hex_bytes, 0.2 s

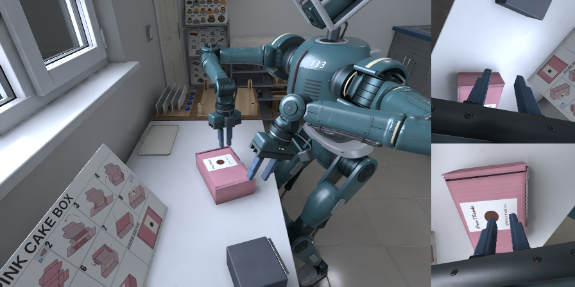R 15 509 790, -2 99 -12, 89 7 45, 21. L 97 444 525, -38 92 -4, -87 -37 -33, 38. Base. Camera 641, -2 54 84, 100 4 0

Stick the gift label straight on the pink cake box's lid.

98B7C26A284C7B76ED7CB8518167C98487B57F3758800800800
